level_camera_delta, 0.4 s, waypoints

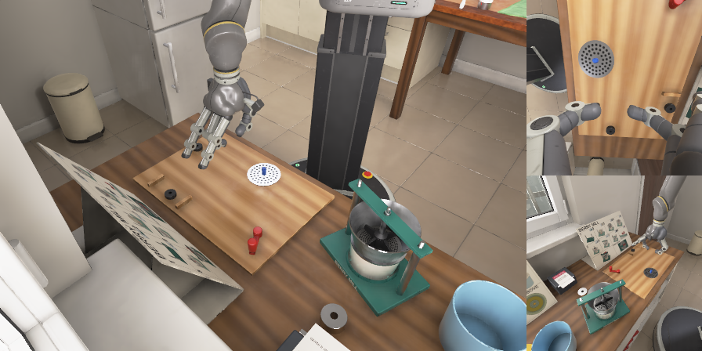R -86 592 784, -1 100 0, -66 0 -75, 40, tips 0 -33 158, 30 125 157, 0 31 160, -30 125 157. Base. Camera 1461, 0 68 74, 100 1 0

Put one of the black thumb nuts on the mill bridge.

R391561602500485500501t500500500i500500500m500500500r500500500 B500500500
